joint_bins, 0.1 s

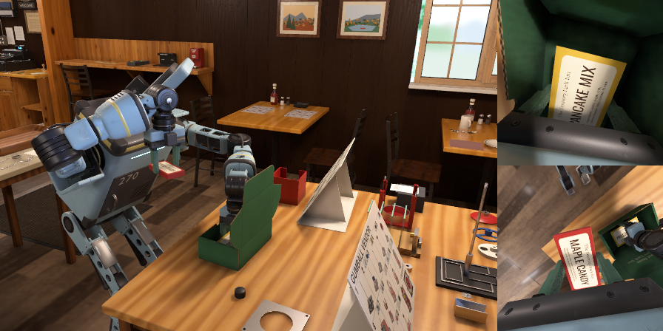R joints 152 40 -85 101 119 -109 84, 451 -194 343, -1 0 -100, 30 95 -1, 57. L joints 119 8 -96 71 89 -82 -24, 571 7 30, 0 0 -100, 100 5 0, 94. Torso joints 329. Base. Camera 1255 -1023 759, -49 80 -34, 85 53 1

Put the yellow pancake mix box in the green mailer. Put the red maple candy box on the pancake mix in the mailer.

128 128 128 128 128 128 128 102 127 128 128 128 127 129 128 188 128 128 128 128
